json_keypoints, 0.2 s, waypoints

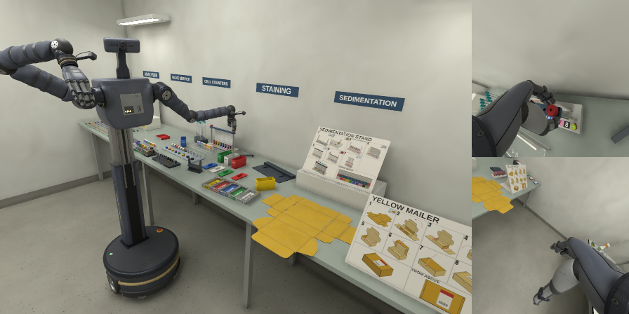R 425 -331 600, 0 0 -100, 100 0 0, 96, tips 15 -12 123, 21 106 124, 4 106 125, -13 107 122, -28 104 102. L 102 850 200, 1 0 -100, 63 -78 0, 29, tips 15 -25 124, 24 -69 125, 6 -69 125, -10 -40 63, -22 -39 57. Base. Camera 1573 -670 777, -64 68 -36, 72 69 2
{"right": {"points": [424.9, -331.3, 719.6, 367.0, -331.3, 599.6, 483.0, -331.3, 599.6], "thumb": [14.9, -12.1, 123.1], "index": [21.1, 105.7, 124.2], "middle": [4.0, 106.3, 125.3], "ring": [-12.5, 106.7, 121.6], "little": [-28.1, 104.4, 102.2]}, "left": {"points": [101.7, 850.0, 320.4, 117.6, 831.4, 200.5, 86.9, 869.3, 200.4], "thumb": [15.0, -25.0, 124.0], "index": [23.8, -68.9, 125.2], "middle": [6.2, -68.6, 124.9], "ring": [-9.8, -40.5, 62.7], "little": [-21.8, -39.4, 56.8]}, "base": [0.0, 0.0, 0.000]}

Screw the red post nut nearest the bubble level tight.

{"right": {"points": [425.0, -330.9, 719.6, 367.0, -330.9, 599.7, 483.0, -330.9, 599.6], "thumb": [14.9, -12.0, 123.1]}, "left": {"points": [101.7, 850.1, 320.3, 122.8, 837.7, 200.3, 80.1, 861.8, 200.3], "thumb": [14.8, -24.8, 124.0], "index": [24.1, -69.2, 125.2], "middle": [6.4, -68.1, 124.8], "ring": [-9.8, -40.4, 64.7], "little": [-21.0, -39.4, 58.1]}}
